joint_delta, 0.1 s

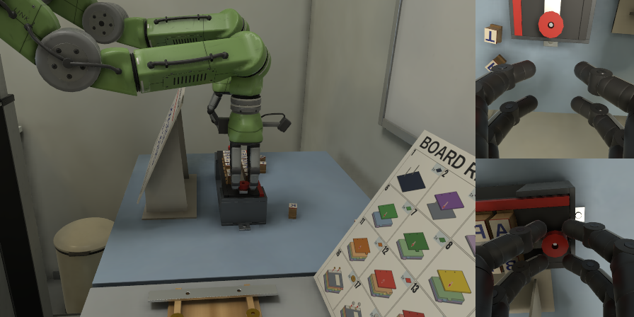R joints -10 -10 44 63 140 119 -117, 475 -125 95, 0 0 -100, -5 -100 0, 13, tips 18 -14 147, 18 15 147, -18 15 146, -18 -14 147. L joints -5 -23 70 48 39 -118 46, 469 166 131, -1 0 -100, -100 -4 1, 33, tips 19 24 146, 18 -25 147, -18 -24 146, -18 24 147. Torso joints 829. Base. Camera 374 -883 434, 11 93 -36, 99 -11 2

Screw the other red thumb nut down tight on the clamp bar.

R499485531475508482221500t500500500i500499500m500499500r500500500 Lt500500500i500499500m500500500r500500500
